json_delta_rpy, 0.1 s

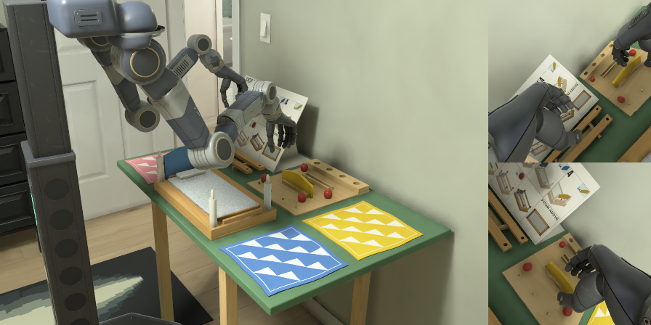R 580 6 174, -1 0 -100, 90 44 -1, 38, tips 15 20 125, 21 73 125, 4 73 126, -13 74 122, -27 75 109. L 529 211 272, 0 0 -100, -98 18 0, 40, tips 15 -19 124, 21 -75 125, 4 -74 125, -12 -75 122, -28 -77 109. Base. Camera -229 -1321 783, 42 82 -40, 89 -46 0

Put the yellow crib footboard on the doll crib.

{"right": {"position": {"x": 16.0, "y": -4.9, "z": -12.5}, "rotation": {"roll": -0.1, "pitch": 0.0, "yaw": -3.4}}}
